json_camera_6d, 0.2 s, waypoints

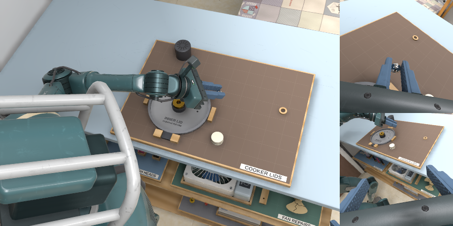R 268 245 712, -23 -41 88, 94 -34 9, 110. L 142 -63 1074, 85 6 52, 26 81 -52, 18. Base. Camera 1013, -10 -51 -85
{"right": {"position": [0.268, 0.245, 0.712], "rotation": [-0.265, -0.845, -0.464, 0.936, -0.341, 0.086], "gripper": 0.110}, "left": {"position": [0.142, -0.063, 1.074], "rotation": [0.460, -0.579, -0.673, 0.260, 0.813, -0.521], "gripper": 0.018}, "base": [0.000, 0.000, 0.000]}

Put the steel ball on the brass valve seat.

{"right": {"position": [0.268, 0.245, 0.712], "rotation": [-0.265, -0.846, -0.463, 0.936, -0.340, 0.086], "gripper": 0.110}, "left": {"position": [0.045, -0.061, 1.099], "rotation": [0.465, -0.571, -0.677, 0.248, 0.818, -0.519], "gripper": 0.000}, "base": [0.000, 0.000, 0.000]}
